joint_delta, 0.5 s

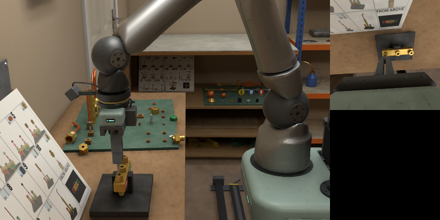R joints -20 17 11 107 -3 57 32, 444 228 132, -1 0 -100, 1 -100 0, 4. Torso joints 477. Base. Camera 291 1065 549, 5 -94 -35, -100 -5 -2

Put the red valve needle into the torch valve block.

R499509499509498482501496
